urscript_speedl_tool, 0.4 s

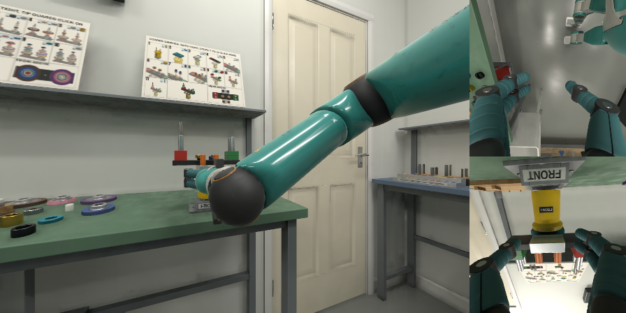R -66 51 426, -29 0 96, -96 0 -29, 86, tips 0 -52 145, 12 51 147, -12 51 147. L -264 -74 53, 1 100 1, 28 1 -96, 56, tips 0 37 146, 12 -36 147, -12 -36 147. Base. Head -18 0. Camera 162, 0 0 100, 100 0 0

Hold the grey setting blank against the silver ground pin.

speedl(in_tool([0.002, 0.000, 0.103, -0.01, 0.00, 0.00]), a=5) # right
rq_move(81) # right
set_thumb([0.000, 0.000, 0.000]) # right
set_index([0.000, 0.000, 0.000]) # right
set_middle([0.000, 0.000, 0.000]) # right
speedl(in_tool([0.000, 0.000, 0.000, 0.00, 0.00, 0.00]), a=5) # left
rq_move(141) # left
set_thumb([0.000, 0.000, 0.000]) # left
set_index([0.000, 0.000, 0.000]) # left
set_middle([0.000, 0.000, 0.000]) # left
set_base([0.000, 0.000, 0.000])
set_head([0.00, 0.00])
